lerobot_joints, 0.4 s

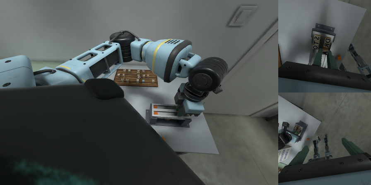R joints 147 35 -73 102 -58 115 -102, 402 -158 394, 0 0 -100, 0 -100 0, 110. L joints 116 29 -86 115 89 -94 41, 429 87 112, 0 1 -100, -70 -72 -1, 17. Torso joints 382. Base. Head 50 51. Camera 172 58 478, 41 48 -78, 76 -65 0
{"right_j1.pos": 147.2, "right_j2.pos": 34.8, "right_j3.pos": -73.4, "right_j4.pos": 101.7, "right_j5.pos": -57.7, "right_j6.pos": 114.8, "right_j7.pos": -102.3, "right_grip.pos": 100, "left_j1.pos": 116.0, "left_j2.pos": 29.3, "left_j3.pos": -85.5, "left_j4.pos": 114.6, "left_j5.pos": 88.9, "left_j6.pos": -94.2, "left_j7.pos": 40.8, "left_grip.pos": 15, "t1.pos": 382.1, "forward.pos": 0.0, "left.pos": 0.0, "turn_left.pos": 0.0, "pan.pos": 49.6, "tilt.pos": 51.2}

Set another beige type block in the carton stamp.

{"right_j1.pos": 147.2, "right_j2.pos": 34.8, "right_j3.pos": -73.4, "right_j4.pos": 101.7, "right_j5.pos": -57.7, "right_j6.pos": 114.8, "right_j7.pos": -102.3, "right_grip.pos": 100, "left_j1.pos": 115.1, "left_j2.pos": 28.9, "left_j3.pos": -86.1, "left_j4.pos": 114.0, "left_j5.pos": 87.8, "left_j6.pos": -93.6, "left_j7.pos": 40.7, "left_grip.pos": 0, "t1.pos": 382.1, "forward.pos": -0.1, "left.pos": 0.1, "turn_left.pos": 0.0, "pan.pos": 49.5, "tilt.pos": 51.1}
